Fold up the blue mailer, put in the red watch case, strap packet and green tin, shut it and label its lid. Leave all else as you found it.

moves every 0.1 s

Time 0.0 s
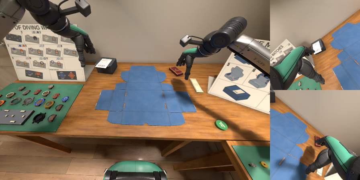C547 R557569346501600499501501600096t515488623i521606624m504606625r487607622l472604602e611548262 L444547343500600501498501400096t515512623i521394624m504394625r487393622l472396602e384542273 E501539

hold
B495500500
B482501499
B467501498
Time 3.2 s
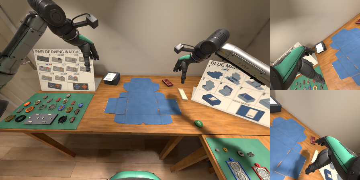C541 R557570356501600500501500600096t515488623i521606624m504606625r487607622l472604602e609549269 L444548352500600501498501400096t515512623i521394624m504394625r487393622l472396602e391551282 E501539

R500479500e498477499 L500480500e505482499
R501480500499500500500e498476498 L500479500499500500500e505482499
R500480500e499475498 L500479500e505481499
R500482500e499475498 L500482500e504483498
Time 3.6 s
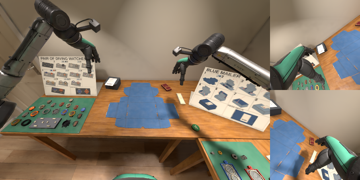C540 R557572358501600499501501600096t515488623i521606624m504606625r487607622l472604602e608550271 L444550355501600500498500400096t515512623i521394624m504394625r487393622l472396602e393554284 E501539

R500487500e500480497 L500488500e503488498
Re500489498 Le503496499
R500500500
hold
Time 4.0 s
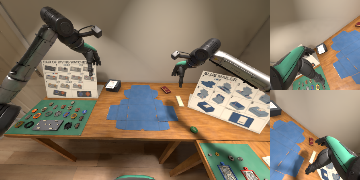C540 R557575359501600499501501600096t515488623i521606624m504606625r487607622l472604602e609549271 L444553356500600500498500400096t515512623i521394624m504394625r487393622l472396602e394555284 E501539

hold
hold
hold
E500504
E498518
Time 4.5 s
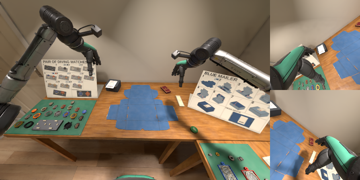C540 R557574359501600499501501600096t515488623i521606624m504606625r487607622l472604602e608549271 L444552355500600500498500400096t515512623i521394624m504394625r487393622l472396602e394555284 E501539

E497534
E497539
hold
hold
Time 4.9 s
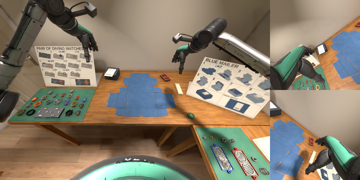C547 R556572361501600499500501600096t515488623i521606624m504606625r487607622l472604602e608546274 L443549356500600500499500400096t515512623i521394624m504394625r487393622l472396602e393552284 E500547

hold
hold
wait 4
R498500499500500501500
R494501499499499504500
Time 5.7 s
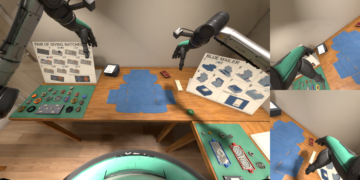C548 R555571361501600499500501600096t515488623i521606624m504606625r487607622l472604602e608546274 L443549356500600500499500400096t515512623i521394624m504394625r487393622l472396602e393552284 E500548

R489503498498499507500
R483504497498499511500e501501499
R477505495497499515500e502502497
R473505493496498518500e502502497
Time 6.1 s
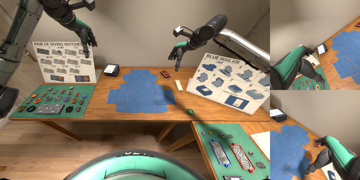C548 R550572360489599497498503600096t515488623i521606624m504606625r487607622l472604602e608546274 L443549356500600500499500400096t515512623i521394624m504394625r487393622l472396602e393552284 E500548

R469503491495499522500e502503496
R465501490493500525500e502504496
R463497489492501529500e502503496
R461492489490502532500e502503496
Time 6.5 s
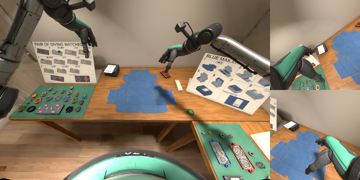C548 R533573356454588488495511599096t515488623i521606624m504606625r487607622l472604602e609548273 L443549356500600501499501400096t515512623i521394624m504394625r487393622l472396602e393552284 E500548

R462488489488505536500e503503495
R464481490485507539500e502506495
R469476493483509541500e503505494
R475470499480512543500e502504495
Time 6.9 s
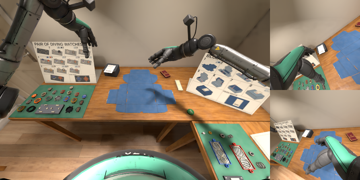C548 R519566352420557480494525597096t515488623i521606624m504606625r487607622l472604602e610549270 L443549356500600500499500400096t515512623i521394624m504394625r487393622l472396602e393552284 E500548

R484467505477515544500e503506493
R493465512474517546500e502507494
R502466521470519549500e501507495
R511470530464522552500e499508498
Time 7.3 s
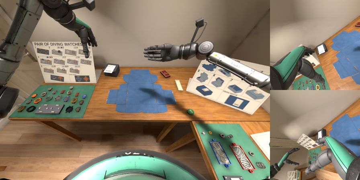C548 R512549357401486496489555583096t515488623i521606624m504606625r487607622l472604602e610551268 L443549356500600500499500400096t515512623i521394624m504394625r487393622l472396602e393552284 E500548

R519477538458524554500e497509500
R527492543454524556500e495511502
R535508545452525557500
R541530542450526556500
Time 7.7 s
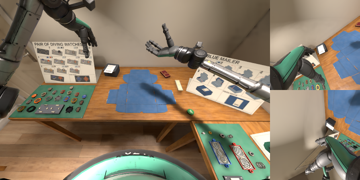C548 R524543376443437552459577548096t515488623i521606624m504606625r487607622l472604602e609555269 L443549356500600501499501400096t515512623i521394624m504394625r487393622l472396602e393552284 E500548

R543548534448527555500
R540566523447529553500
R536580510447531551500
R531582498449532550500e494510502
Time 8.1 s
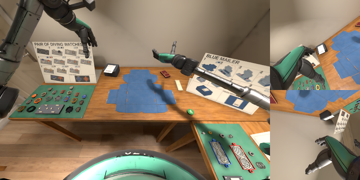C548 R543569388513478597420555523096t515488623i521606624m504606625r487607622l472604602e607559269 L443549356500600501499501400096t515512623i521394624m504394625r487393622l472396602e393552284 E500548

R528566492457532548500e495507502
R525545491467533544500e496503503
R521531490474533540500e496502504
R517526489478532538500e497502503
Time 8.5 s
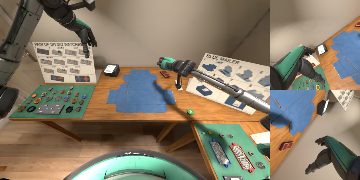C548 R555593383547544576412516545096t515488623i521606624m504606625r487607622l472604602e605562270 L443549356500600501499501400096t515512623i521394624m504394625r487393622l472396602e393552284 E500548

R513523487480532535500e497503503
R510520486481531532500e497503502
R507517485483531529500e497502503
R504516485485529527500e497501502
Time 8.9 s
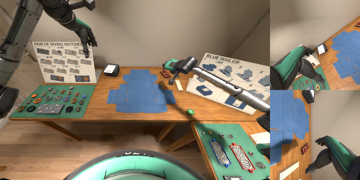C548 R560602377546578543433498574096t515488623i521606624m504606625r487607622l472604602e604562271 L443549356500600500499500400096t515512623i521394624m504394625r487393622l472396602e393552284 E500548

R502514486486528524500e497502502
R502511487488526521500e497502502
R501509487489524518500e498502502
R500507489490522515500e498501502
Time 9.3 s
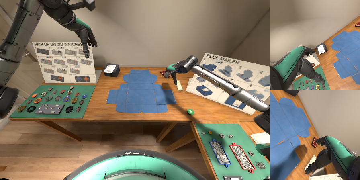C548 R560608370528595512468497595096t515488623i521606624m504606625r487607622l472604602e603563272 L443549356500600501499501400096t515512623i521394624m504394625r487393622l472396602e393552284 E500548

R500505490491519513500e498501502
R500504492493516511500e498501501
R500503493494513508500e499501501
R499502495495510506500e499500502
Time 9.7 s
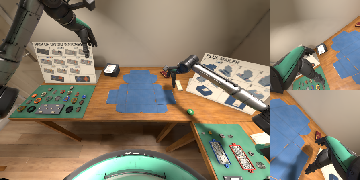C548 R559611365512599496493505600096t515488623i521606624m504606625r487607622l472604602e602564272 L443549356500600500499500400096t515512623i521394624m504394625r487393622l472396602e393552284 E500548

R499502496497507504500
R500500498498504502500
hold
hold
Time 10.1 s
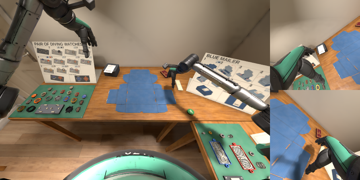C549 R559611364507599491502509600096t515488623i521606624m504606625r487607622l472604602e602564273 L443548356500600500499500400096t515512623i521394624m504394625r487393622l472396602e393552284 E500548

hold
R500517500 L503525502499500501500
R500534500 L507551505498500502500
R500545500500500500500 L509568506497500503500
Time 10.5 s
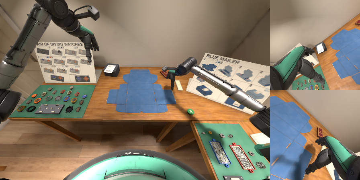C548 R559617364507599491501509600096t515488623i521606624m504606625r487607622l472604602e601566272 L444558357499600499499499400096t515512623i521394624m504394625r488393622l472396602e393556283 E500548

R499541501 L509567506497500502500
R500527500 L509567505497500502500
L509567505498500502500
L510566505498500502500
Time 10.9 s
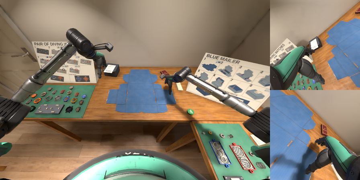C549 R559628364507599491501509600096t515488623i521606624m504606625r487607622l472604602e599569271 L447585360496600495500495400096t515512623i521394624m504394625r487393622l472396602e394565279 E500548

L510566505498500502500
L510566506498500502500e512517497
L511566507498500502500
L513565509
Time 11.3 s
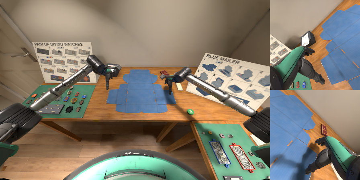C548 R559628364507599491501509600096t515488623i521606624m504606625r487607622l472604602e599569271 L451612362493599491500491400096t515512623i521394624m504394625r487393622l472396602e399573277 E500548

L514560508
L510539505
L504515502
hold
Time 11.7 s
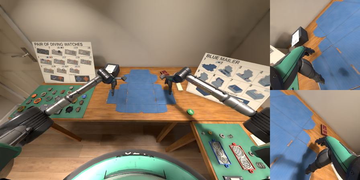C549 R559629364507599491501509600096t515488623i521606624m504606625r487607622l472604602e599569271 L455628365493599491500491400096t515512623i521394624m504394625r487393622l472396602e405578277 E500548

hold
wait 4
L500499500
hold
hold
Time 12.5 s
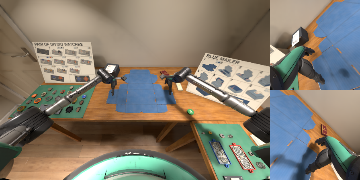C548 R559628364507599491501509600096t515488623i521606624m504606625r487607622l472604602e599569271 L455628365493599491500491400096t515512623i521394624m504394625r487393622l472396602e405578277 E500548

R499508500 L501507500
R499516499 L501515499
R499521498 L501521498
R499518499 L501519498
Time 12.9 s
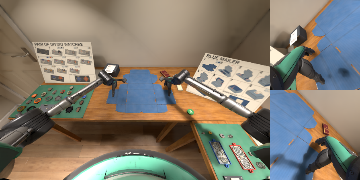C548 R559633364507599491501509600096t515488623i521606624m504606625r487607622l472604602e598571271 L455632365493599491500491400096t515512623i521394624m504394625r487393622l472396602e406580276 E500548

R499512499 L501512499
hold
L500500500
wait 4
R500500500 L500501500
